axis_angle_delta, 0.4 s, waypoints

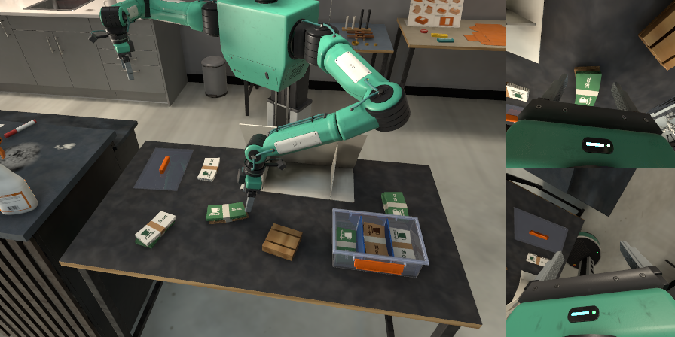R 424 -420 323, 0 -1 -100, -39 -92 1, 110. L 490 262 76, 14 -14 -98, 71 71 0, 86. Base. Camera 1097 824 893, -58 -51 -64, -64 77 -2

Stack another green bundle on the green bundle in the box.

right position: 0.0 0.0 0.0
left position: 0.5 -1.3 -0.2; rotation: -0.30 -0.27 0.91 3.2
base: 0.0 0.0 0.0
